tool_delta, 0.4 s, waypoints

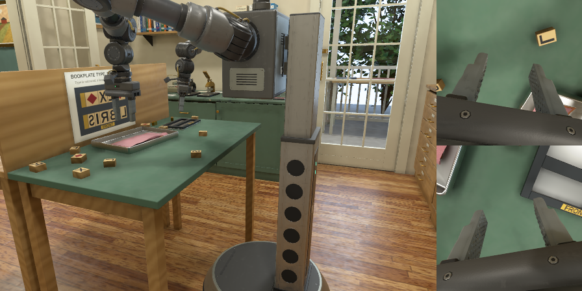R -197 259 1594, -14 99 -2, -18 -1 98, 57. L -320 199 1040, -1 100 0, -92 -1 38, 51. Base. Camera 384, 0 28 96, 100 1 0

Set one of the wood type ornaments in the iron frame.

R501501501500500500500 L500502501500500500500 B599500500
